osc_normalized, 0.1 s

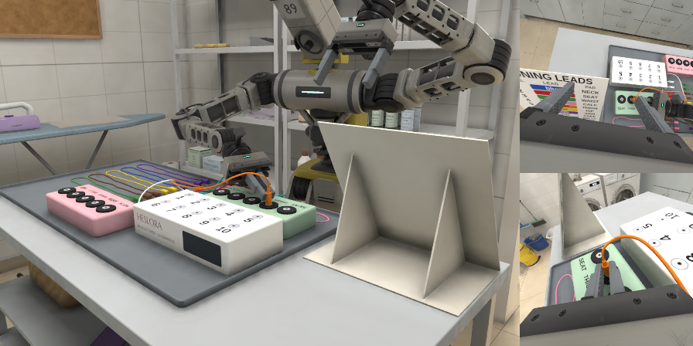R 506 104 83, 34 83 -45, 93 -38 0, 11. L 501 283 340, 60 -16 -79, -26 -97 0, 110. Base. Camera 1294 659 388, -78 -57 -26, -58 81 -2

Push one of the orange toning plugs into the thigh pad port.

[0.001, 0.007, 0.037, 0.017, -0.016, 0.001, 0.62, 0.000, 0.000, 0.000, 0.000, 0.000, 0.000, -1.00, 0.000, 0.000, 0.000]
